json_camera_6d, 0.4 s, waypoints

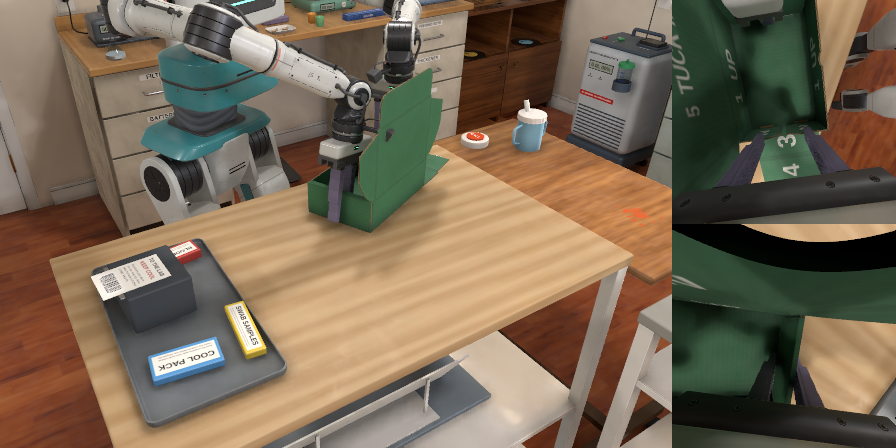R 6 -23 1288, -10 92 39, -56 27 -78, 27. L 142 -183 1422, 2 85 53, -82 -29 49, 73. Base. Camera 695, -1 -84 -54
{"right": {"position": [0.006, -0.023, 1.288], "rotation": [0.823, 0.297, -0.484, -0.559, 0.272, -0.783], "gripper": 0.027}, "left": {"position": [0.142, -0.183, 1.422], "rotation": [-0.567, 0.447, -0.692, -0.823, -0.289, 0.489], "gripper": 0.073}, "base": [0.000, 0.000, 0.000]}

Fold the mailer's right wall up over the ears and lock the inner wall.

{"right": {"position": [0.005, -0.034, 1.280], "rotation": [0.825, 0.297, -0.481, -0.562, 0.344, -0.752], "gripper": 0.024}, "left": {"position": [0.140, -0.175, 1.431], "rotation": [-0.568, 0.449, -0.690, -0.823, -0.297, 0.484], "gripper": 0.074}, "base": [0.000, 0.000, 0.000]}
